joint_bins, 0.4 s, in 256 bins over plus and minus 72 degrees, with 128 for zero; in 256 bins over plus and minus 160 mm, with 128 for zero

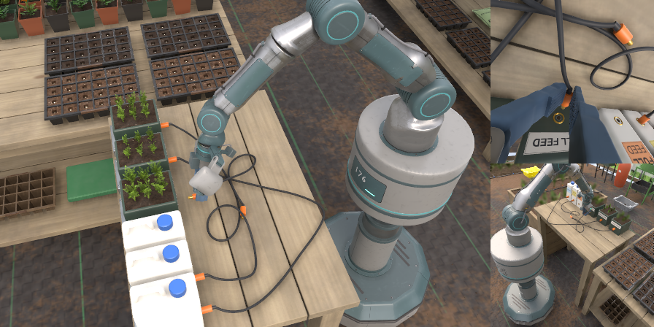R joints 18 41 97 28 31 -26, 657 -145 907, 30 15 -94, 23 94 23, 12. Torso joints 191. Base. Camera 967 598 1973, -34 -56 -76, -86 52 0

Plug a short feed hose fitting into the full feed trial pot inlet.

128 129 126 127 129 129 1 128 128 128 128
